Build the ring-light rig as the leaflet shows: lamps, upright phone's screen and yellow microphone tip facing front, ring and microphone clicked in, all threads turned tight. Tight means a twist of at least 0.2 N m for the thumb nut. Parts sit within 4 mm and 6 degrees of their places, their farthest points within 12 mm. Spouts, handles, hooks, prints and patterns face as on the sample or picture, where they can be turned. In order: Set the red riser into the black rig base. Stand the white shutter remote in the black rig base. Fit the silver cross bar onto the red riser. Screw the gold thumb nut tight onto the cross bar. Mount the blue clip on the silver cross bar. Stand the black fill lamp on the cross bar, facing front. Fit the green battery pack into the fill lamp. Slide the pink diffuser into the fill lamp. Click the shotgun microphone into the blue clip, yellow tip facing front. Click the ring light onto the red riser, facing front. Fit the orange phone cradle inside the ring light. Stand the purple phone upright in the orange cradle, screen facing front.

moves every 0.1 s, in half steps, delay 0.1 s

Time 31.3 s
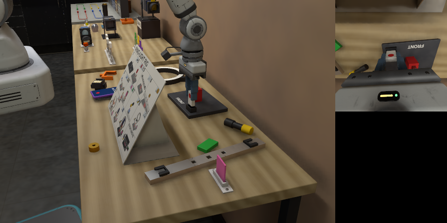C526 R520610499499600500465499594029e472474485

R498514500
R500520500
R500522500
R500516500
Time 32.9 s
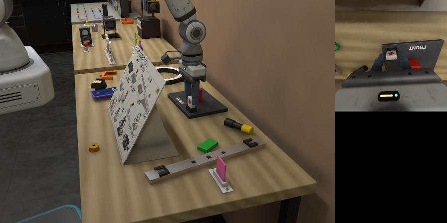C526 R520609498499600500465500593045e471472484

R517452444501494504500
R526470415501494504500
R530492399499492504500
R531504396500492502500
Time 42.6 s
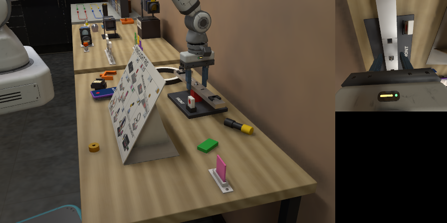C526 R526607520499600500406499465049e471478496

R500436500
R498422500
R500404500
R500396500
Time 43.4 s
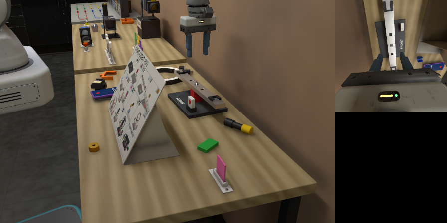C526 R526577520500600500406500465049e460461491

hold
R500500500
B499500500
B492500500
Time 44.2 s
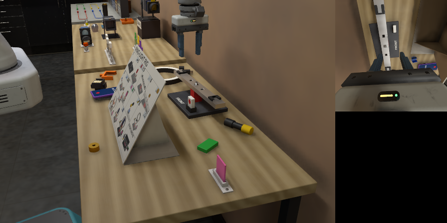C526 R515577513499600500406499465049e449461485

B453500501
B461500501
B473500501
hold
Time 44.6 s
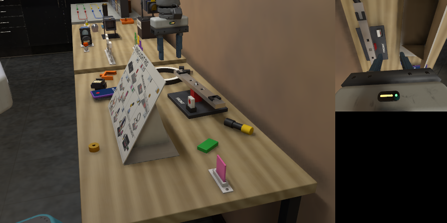C526 R501577505500600500406500465049e435460477

hold
hold
hold
hold
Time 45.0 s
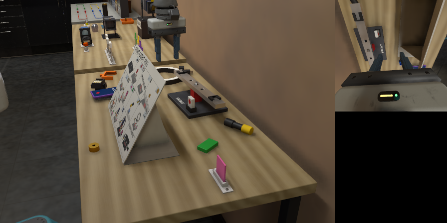C526 R500577505500600500406500465049e434461476

hold
R500498500500500498504 B500500500
R503488496503500492500
R504476490508500485500
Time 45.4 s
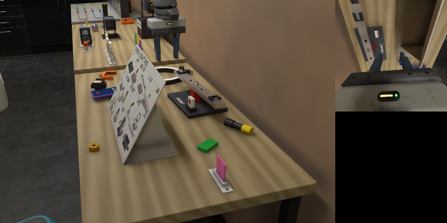C526 R501576505502600501406502465053e433459476

R507460483512500478500
R507446479515500470500
R502434472514500464500
R496428463512500463500
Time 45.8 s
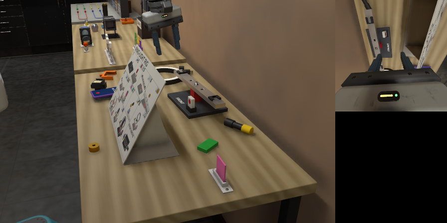C526 R502567501522597510409524466053e424448469

R485428455510500463500
R472436449508500465500
R451462440505502468500
R436490433502502474500
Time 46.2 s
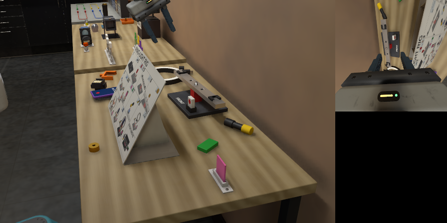C526 R496554490545588515418548468053e408436461

R427522434501502484500
R427544438497502493500
R428560440496502501500
R430568440495504505500
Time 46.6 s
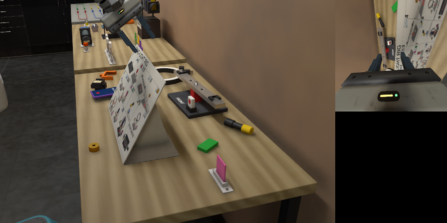C526 R481562477552585514421553469053e403433457

R430572442494504509500
R431576447492504513500
R437580450493504517500
R441586450493506521500
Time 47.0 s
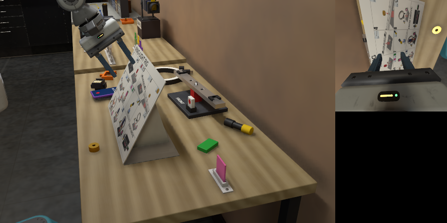C526 R467577466545589509416545469053e411437455

R447592451492506523500
R455596454494506525500
R462600458496506528500
R466600458495508532500
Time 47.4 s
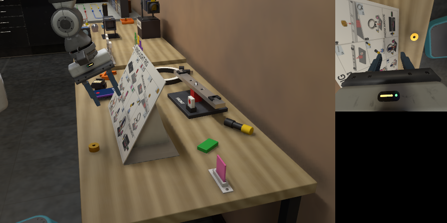C526 R457597457529596503408528471053e428448453

R464594458495508534500
R462580456497508534500
R464552462499506530500
R470526471498504524500
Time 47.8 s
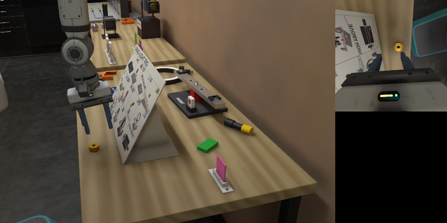C526 R450613448506600500403506476053e441462448

R484508485
R495502495499502504500
hold
hold
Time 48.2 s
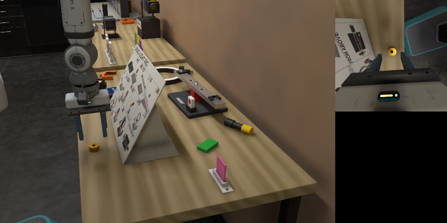C526 R448614446500600500403500477053e442463446

R498522500
R494542497
R496548497
R498536500
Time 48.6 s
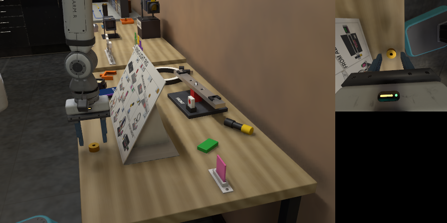C526 R447621446500600500403500477053e447469446

R500520500
R500508500
hold
hold
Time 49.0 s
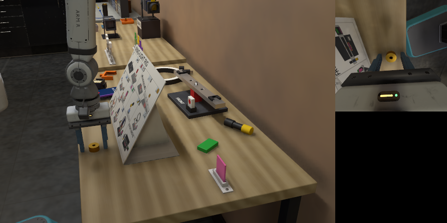C526 R447624446500600500403500477053e449472446

R500500500500500500492
hold
hold
R500498500500500500492
hold
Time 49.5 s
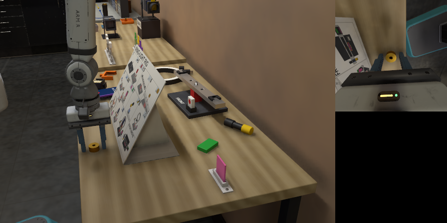C526 R447624446500600500403500477041e449472446

R500500500500500500492
R500500500
R500500500500500500492
hold
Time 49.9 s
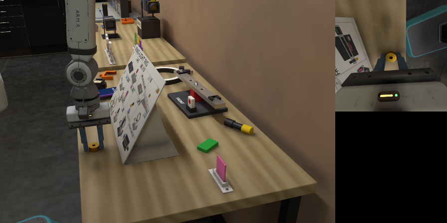C526 R447624446500600500403500477029e449472446

hold
hold
R500500500500500500492
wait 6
R500482500
R504460503500498500500
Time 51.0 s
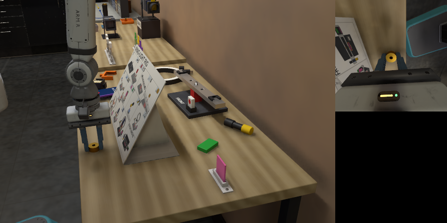C526 R447623446500600500403500477029e448471446

R515438510500492498500
R527424519501486494500
R544414529499482494500
R553410535499478494500
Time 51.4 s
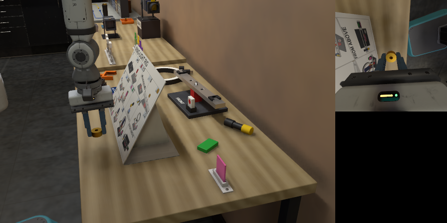C526 R453608449503600500405503469029e437457449

R557408537501476496500
R555406539500476498500
R551402538500476502500
R547402538499478504500
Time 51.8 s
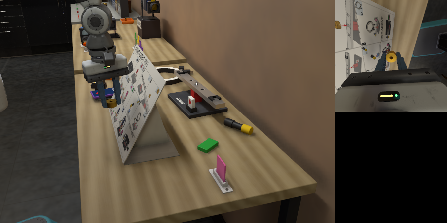C526 R464589457504600500412504453029e424445453

R544402539501478504500
R542402541503478505500
R543404545503476505500
R547410550501474506500
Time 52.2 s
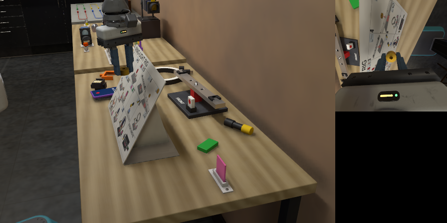C526 R473568466501600502420502439029e413439455

R555424559501470506500
R564440567503466505500
R573470574504464503500
R579498575502462500500
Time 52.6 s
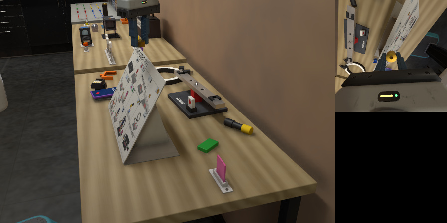C526 R486556479497600503437501423029e416441459

R577528577500462498500
R573544574501462496500
R568558569501464496500
R568566567501466496500
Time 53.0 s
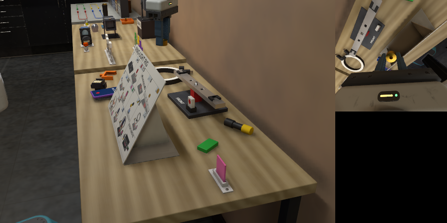C526 R501564494497600502460501408029e430453468

R567572565501466496500
R563572565501466496500
R561572562498466498500
R559576560498468498500
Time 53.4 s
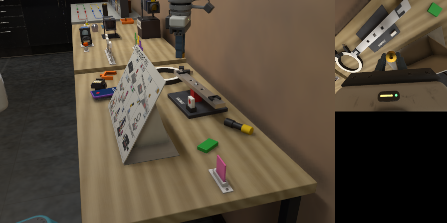C526 R514578508498600501483501401029e442471478

R558580558498468498500
R552582553498470498500
R538574538498478498500
R523562520501486496500
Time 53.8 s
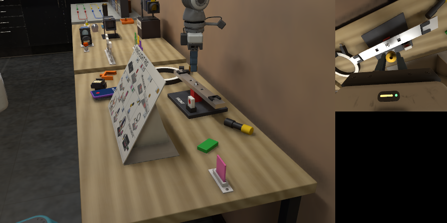C526 R525595519498600499504499400029e450493485

R509536507
hold
hold
hold
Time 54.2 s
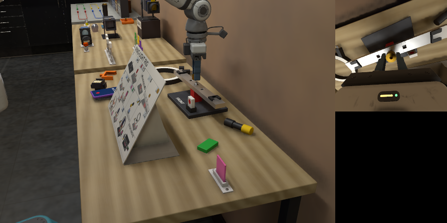C526 R526599520500600500507500400029e451497486

hold
hold
R500504500500486500500
R502510500500474500500
R502516500500476500500
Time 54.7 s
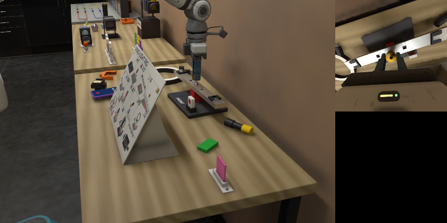C526 R526600520500600500515500401029e452498486

R502516500500488500500
R500516500
R498516500
R498512498500500500500
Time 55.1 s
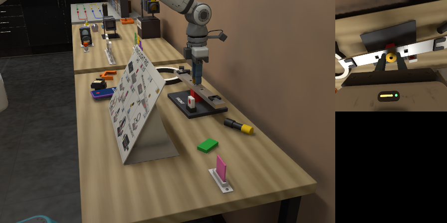C526 R526604520499600500521500402029e452500486

hold
hold
R500504498500546500500
R500504498500592500500
R500504498500616500500
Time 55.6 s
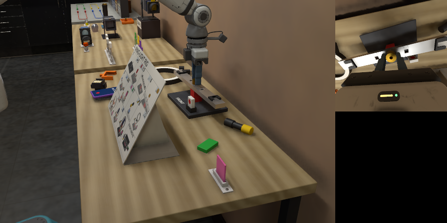C526 R526604520499600500501500400029e452501486

R500504498500620500500
R500504498500620500500
R500504498500620500500
R500504500500620500500
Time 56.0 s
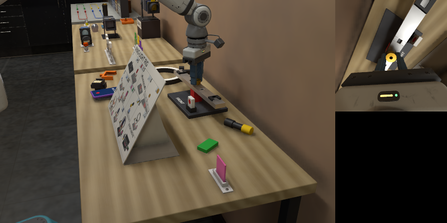C526 R526604520500600500427500432029e452500486

R500502500500620500500
R500502500500618500500
R500502500500618500500
R500502500500620500500
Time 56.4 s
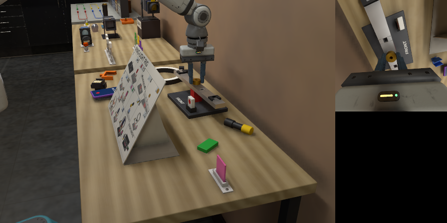C526 R526604520500600500400500509029e452500486

R500502500500620500500
R500502500500620500500
R500502500502620500500
R500502498502620500500
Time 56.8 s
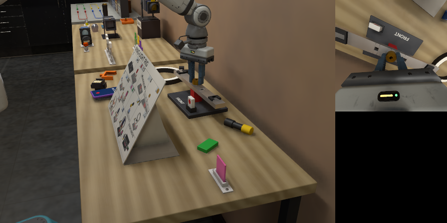C526 R526604520499600500440500580029e452500486

R500502498500618500500
R500502498500618500500
R502502498500618500500
R502502498500620500500
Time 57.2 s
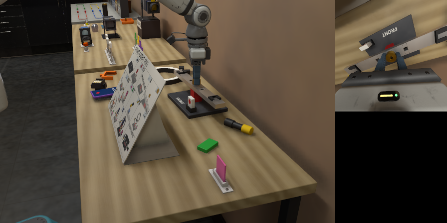C526 R526604520499600500519500598029e452501486

R500502498500620500500
R500502498500618500500
R500502498500618500500
R500502498500618500500
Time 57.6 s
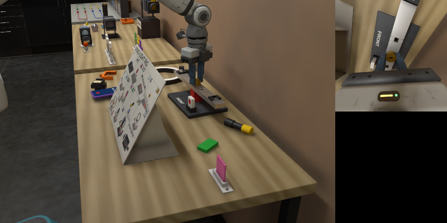C526 R526604520499600500586501551029e452501486

R500502498500618500500
R500502498500618500500
R500502498500620500500
R500502498500618500500
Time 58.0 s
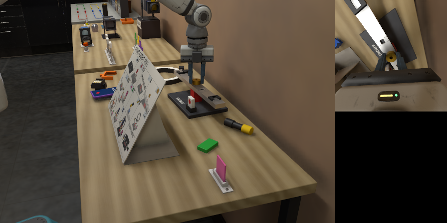C526 R526604520499600500596501470029e452501486

R500502498500610500500
R500502498500572500500
R500502498500530500500
hold
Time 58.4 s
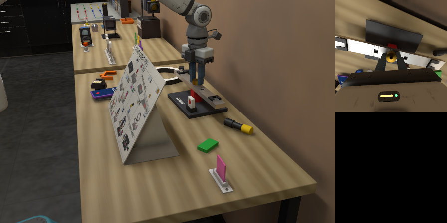C526 R526604520499600500560501420029e452501486

hold
R500502498500498500510
R500502498500498500509
hold
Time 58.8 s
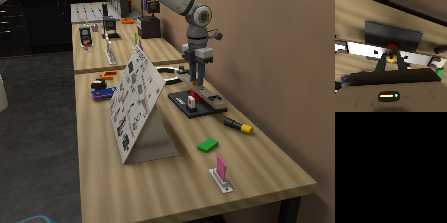C526 R526604520499600500559501419034e452501486

hold
R498498500500492500500
R500498500500454500500
R500498500500412500500
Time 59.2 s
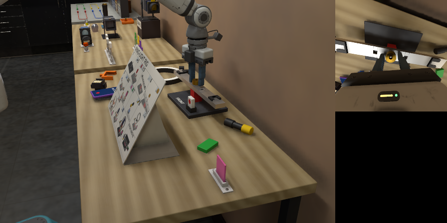C526 R526604520499600500563501422038e452501486

R500500500500388500500
R498500500500382500500
R500500500500382500500
R500498500500382500500
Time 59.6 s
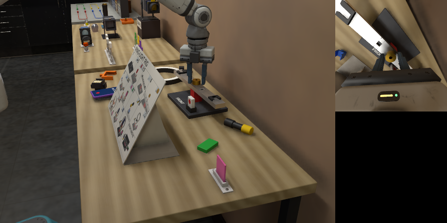C526 R526604520499600500599501490038e452501486

R500500500500382500500
R500500500500382500500
R498500500500382500500
R498498500500382500500
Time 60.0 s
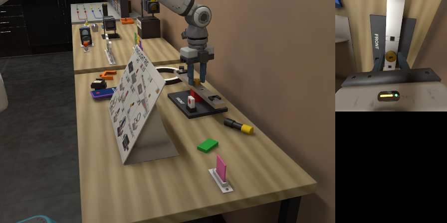C526 R526604520499600500574501567038e452501486

R500498500500382500500
R500500500500382500500
R500500500500382500500
R500500500500382500500
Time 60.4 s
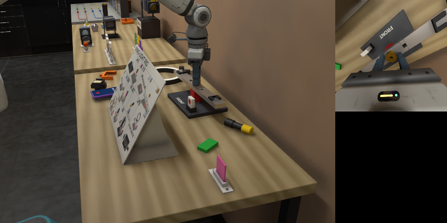C526 R526604520500600500500500600038e452501486

R500498500500382500500
R500500500500382500500
R500500500500382500500
R498500500500384500500
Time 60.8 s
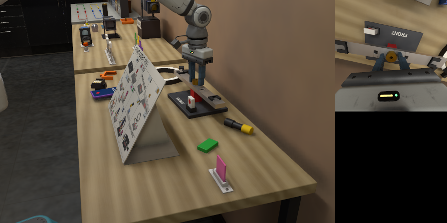C526 R526604520500600500425499567038e452501486

R498498500500384500500
R500498500500382500500
R500500500500382500500
R500500498500382500500
